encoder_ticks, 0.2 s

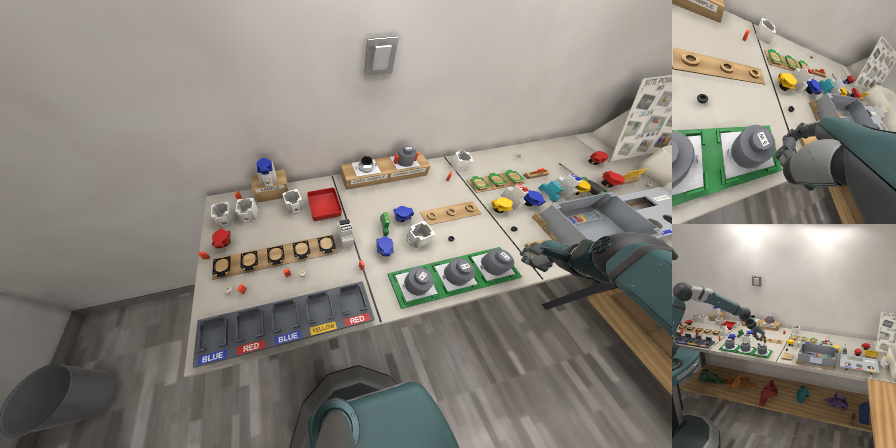R joints -39 17 105 31 0, 467 343 112, -13 -10 -99, 77 61 -16, 0, tips 33 78 95, 28 110 121, 5 40 64. Torso joints 492. Base. Head 76 55. Camera -43 242 633, 14 56 -82, 97 -24 0
1610,2237,3244,2396,2048,0,33,78,95,28,110,121,5,40,64,492,0,0,2048,2914,2673

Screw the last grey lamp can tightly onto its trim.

1590,2260,3230,2337,2051,0,33,79,95,28,110,121,5,40,63,492,0,0,2048,2913,2673
